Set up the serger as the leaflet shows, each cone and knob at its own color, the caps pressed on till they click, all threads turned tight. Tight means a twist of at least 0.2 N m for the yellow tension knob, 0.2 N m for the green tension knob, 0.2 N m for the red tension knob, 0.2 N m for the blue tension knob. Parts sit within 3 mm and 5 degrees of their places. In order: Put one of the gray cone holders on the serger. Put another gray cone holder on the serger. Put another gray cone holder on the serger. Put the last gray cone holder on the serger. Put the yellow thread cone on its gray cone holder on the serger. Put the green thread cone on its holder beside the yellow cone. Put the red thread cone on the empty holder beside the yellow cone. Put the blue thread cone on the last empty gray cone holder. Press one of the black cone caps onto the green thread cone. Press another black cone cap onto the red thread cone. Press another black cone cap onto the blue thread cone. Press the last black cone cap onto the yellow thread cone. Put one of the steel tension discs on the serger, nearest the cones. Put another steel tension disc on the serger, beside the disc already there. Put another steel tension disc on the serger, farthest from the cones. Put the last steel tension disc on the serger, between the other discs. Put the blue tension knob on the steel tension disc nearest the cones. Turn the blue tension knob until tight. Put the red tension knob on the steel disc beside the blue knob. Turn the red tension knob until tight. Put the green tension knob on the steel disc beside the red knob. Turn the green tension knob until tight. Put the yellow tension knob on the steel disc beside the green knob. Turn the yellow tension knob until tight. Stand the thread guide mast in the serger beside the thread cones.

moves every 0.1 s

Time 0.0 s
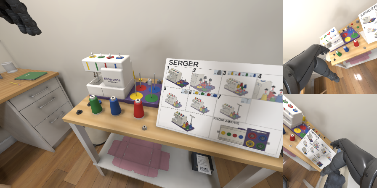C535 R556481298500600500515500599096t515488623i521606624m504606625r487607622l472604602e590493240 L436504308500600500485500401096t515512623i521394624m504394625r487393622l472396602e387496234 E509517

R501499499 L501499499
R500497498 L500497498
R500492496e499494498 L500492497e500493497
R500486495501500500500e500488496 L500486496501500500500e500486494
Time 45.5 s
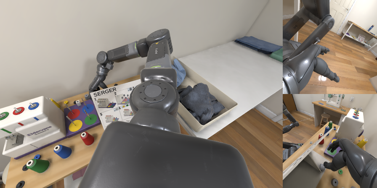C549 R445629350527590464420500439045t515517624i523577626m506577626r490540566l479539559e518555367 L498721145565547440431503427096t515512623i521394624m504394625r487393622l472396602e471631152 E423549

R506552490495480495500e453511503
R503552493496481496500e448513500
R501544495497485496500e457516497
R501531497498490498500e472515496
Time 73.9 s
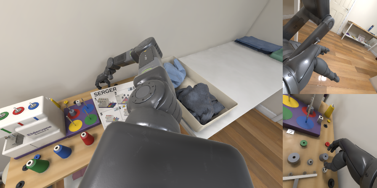C549 R431654399500600500400500491044t515517624i524576626m506576625r490540566l479539560e508564367 L498721145565547440431503427096t515512623i521394624m504394625r487393622l472396602e472631152 E423549

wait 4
R498498499
hold
R498499499
hold
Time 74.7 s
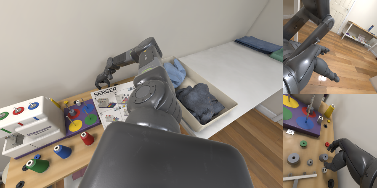C549 R430654399500600500400500491044t515517624i524576626m506576625r490540566l479539560e508564367 L498721145565547440431503427096t515512623i521394624m504394625r487393622l472396602e472631152 E423549

hold
hold
R498510499
R498520499501499500500
R498522499
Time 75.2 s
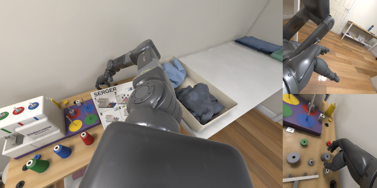C549 R430659399500600500400500490044t515517624i524576626m506576625r490540566l479539560e506566367 L498721145565547440431503427096t515512623i521394624m504394625r487393622l472396602e472631152 E423549

R499513500
R499505499
hold
R499499499
hold
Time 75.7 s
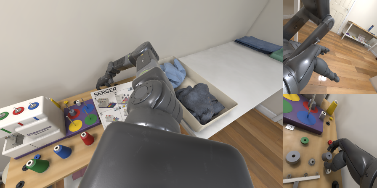C549 R430661399500600501400500490044t515517624i524576626m506576625r490540566l479539560e504569366 L498721145565547440431503427096t515512623i521394624m504394625r487393622l472396602e472631152 E423549

hold
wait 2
Rt500505500i500494500m500495500
Rt500511500i500488500m500489500
Rt500511500i500487500m500488500
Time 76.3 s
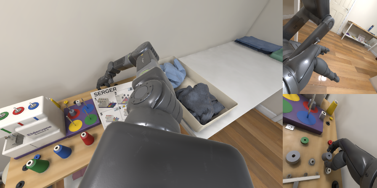C549 R430661399500600500400500490030t515524624i524568626m506569625r490540566l479539560e504569366 L498721145565547440431503427096t515512623i521394624m504394625r487393622l472396602e472631152 E423549

Rt500510500i500494499m500490500
Rt500498500m500498500
Rt501509498i499494498m500496498r500500499l500501499
Rt502520494i498489497m499492496r500500497l501500497
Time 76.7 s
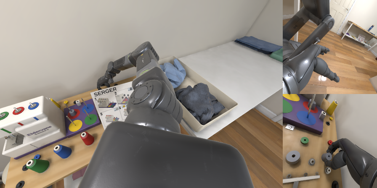C549 R430661399500600500400500490024t515525624i524564625m506565625r490540566l479539559e504569366 L498721145565547440431503427096t515512623i521394624m504394625r487393622l472396602e472631152 E423549

Rt503528490i498486496m499488494l501500497
R499494499r500500497l501500497
R499484498500499500500t503527491i498485496m500487495r500500497l501500497
R495471491500495500500r500500497
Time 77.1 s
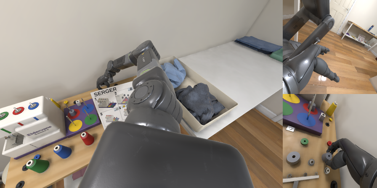C549 R430658398500600500401500489022t515527624i524564626m506565625r490540561l479539555e506567366 L499721145565547440431503427096t515512623i521394624m504394625r487393622l472396602e472631151 E423549

R490459481500490500500t502526491i498485495r500500497l500500498
R485454470500484500500
R483455464500481500500r500501497l500500498
R481458461499480500500
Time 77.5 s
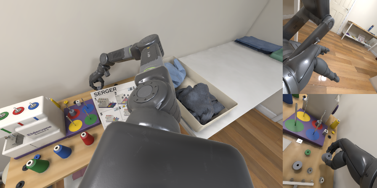C549 R425641387499600501405500468022t515527624i524563625m506565625r491540558l479539553e510561367 L498721145565547440431503427096t515512623i521394624m504394625r487393622l472396602e472631152 E423549

R480461460499479500500
R480464460500479499500r499501499l500501499
R479465458500479499500e486494501
R478466455500480500500
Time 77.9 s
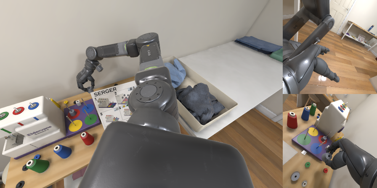C549 R417627371500600501418500443022t515527624i524563625m506565625r490541557l479540552e507559368 L498721145565547440431503427096t515512623i521394624m504394625r487393622l472396602e472631152 E423549

R477470453499482500500r500501499l500501499
R481483460499486500500
R487499473499490500500
R494508487
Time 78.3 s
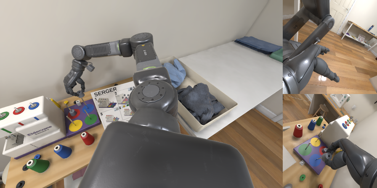C549 R411622358500600500429500429022t515527624i524563625m506565625r490542556l478541551e501559368 L499721145565547440431503427096t515512623i521394624m504394625r487393622l472396602e472631152 E423549

R498508496
R499502499500500500500
R499500499
hold
